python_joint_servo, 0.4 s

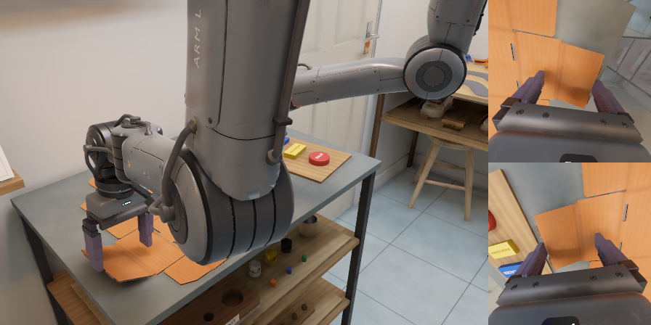R joints 0 6 -19 83 7 -83 11, 409 -197 39, 0 -11 -99, 0 99 -11, 92. L joints 0 5 -20 82 15 -83 4, 407 195 38, 0 11 -99, 1 99 11, 92. Torso joints 707. Base. Camera -132 468 522, 58 -66 -48, -76 -65 -2
right.servo_j([0.003, 0.097, -0.325, 1.445, 0.128, -1.455, 0.197])
right.gripper.move(0.092)
left.servo_j([0.003, 0.079, -0.341, 1.437, 0.264, -1.452, 0.071])
left.gripper.move(0.092)
torso.move(0.707)
base.move(0.000, 0.000, 0.000)

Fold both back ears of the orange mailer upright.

right.servo_j([0.095, 0.014, -0.221, 1.377, 0.079, -1.479, 0.139])
right.gripper.move(0.080)
left.servo_j([0.093, 0.002, -0.239, 1.376, 0.211, -1.478, 0.018])
left.gripper.move(0.080)
